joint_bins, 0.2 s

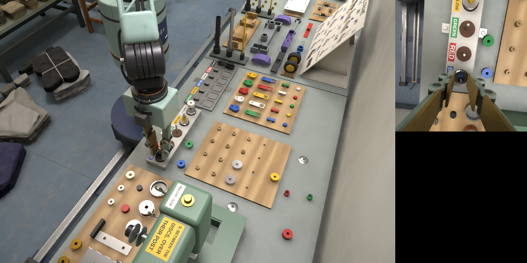R joints 54 47 107 0 26 -143, 474 -606 846, 0 0 -100, 100 -2 0, 29. Torso joints 149. Base. Camera 817 -1062 1590, -27 59 -76, 91 42 0

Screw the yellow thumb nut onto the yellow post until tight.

127 123 127 128 134 129 41 128 128 128 128
